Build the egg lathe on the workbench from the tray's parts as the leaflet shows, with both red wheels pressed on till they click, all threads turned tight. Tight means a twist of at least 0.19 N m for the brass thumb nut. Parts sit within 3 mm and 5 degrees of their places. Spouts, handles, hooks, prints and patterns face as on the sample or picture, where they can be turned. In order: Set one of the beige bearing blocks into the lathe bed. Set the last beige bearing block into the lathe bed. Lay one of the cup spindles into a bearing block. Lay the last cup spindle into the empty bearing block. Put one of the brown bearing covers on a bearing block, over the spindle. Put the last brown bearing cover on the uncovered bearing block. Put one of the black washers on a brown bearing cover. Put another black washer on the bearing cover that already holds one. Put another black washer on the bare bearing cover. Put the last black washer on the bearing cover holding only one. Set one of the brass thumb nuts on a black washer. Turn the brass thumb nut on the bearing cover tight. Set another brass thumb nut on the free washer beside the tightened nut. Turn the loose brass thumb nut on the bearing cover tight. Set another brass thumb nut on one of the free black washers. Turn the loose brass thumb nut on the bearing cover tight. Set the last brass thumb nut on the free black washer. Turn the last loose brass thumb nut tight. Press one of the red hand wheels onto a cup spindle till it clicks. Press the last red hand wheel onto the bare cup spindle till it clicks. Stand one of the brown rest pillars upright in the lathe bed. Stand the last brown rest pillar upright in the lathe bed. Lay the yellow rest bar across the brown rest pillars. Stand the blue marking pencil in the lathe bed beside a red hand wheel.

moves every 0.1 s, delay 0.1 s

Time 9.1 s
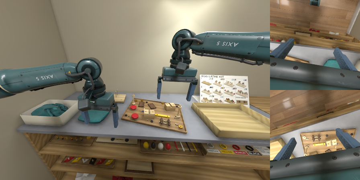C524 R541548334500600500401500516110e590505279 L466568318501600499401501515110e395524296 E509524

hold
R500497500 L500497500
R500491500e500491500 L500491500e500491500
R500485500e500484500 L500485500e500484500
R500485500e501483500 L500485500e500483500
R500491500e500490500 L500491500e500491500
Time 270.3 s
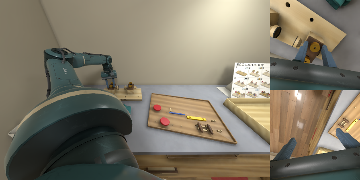C535 R608544268500600500446500584110e598500194 L449600406499600499408498461037e425528338 E557534

L500500500500450500463
L500500500500468500500
hold
hold
hold
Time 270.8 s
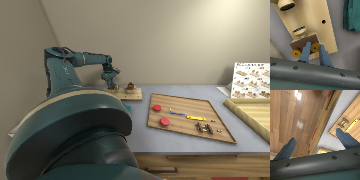C535 R608544268500600500446500584110e598500194 L449600406499600499444498417024e425527338 E557534

hold
L500500500500503500500
L500500500500518500500
L500500500500536500500
L500500500500549500500
L500500500500554500500
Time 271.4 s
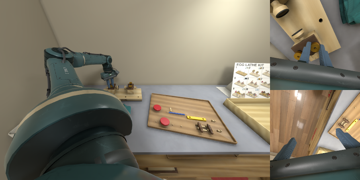C535 R608544268500600500446500584110e598500194 L449600406499600499424498435023e425527338 E557534

L500500500500556500500
L500500500500557500500
L500500500500557500500
L500500500499558500500
L500500500499558500500
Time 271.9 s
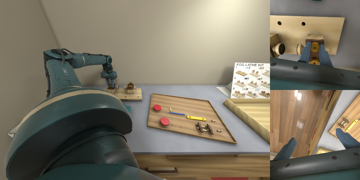C535 R608544268500600500446500584110e598500194 L449600406499600499405499530023e425529337 E557534

L500500500500555500500
L500500500500546500500
L500500500500536500500
L500500500500531500500
L500500500500530500500
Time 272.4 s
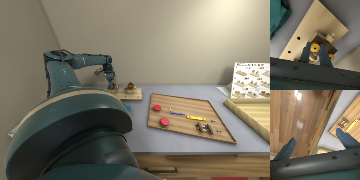C535 R608544268500600500446500584110e598500194 L449600406499600499464500593023e424530337 E557534

L500500500500530500500
L500500500500530500500
L500500500499530500500
L500500500499530500500
L500500500500530500500
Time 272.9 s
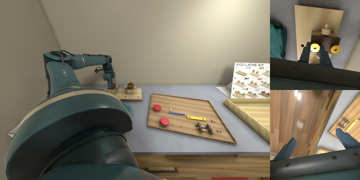C535 R608544268500600500446500584110e598500194 L449600406499600499519501598023e424530337 E557534

L500500500500530500500
L500500500500530500500
L500500500500529500500
L500500500500499500500
hold
